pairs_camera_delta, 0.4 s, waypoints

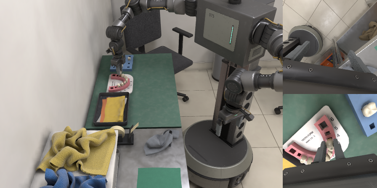R -145 -148 1835, 5 77 63, 43 -59 69, 21. L 405 161 1280, 5 77 63, -89 32 -33, 108. Base. Camera 1096, -5 -78 -63

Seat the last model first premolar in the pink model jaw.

R: position x=+0 y=+4 z=+3 grip=-21 | base forward=+0 left=+0 turn_left=+0.0
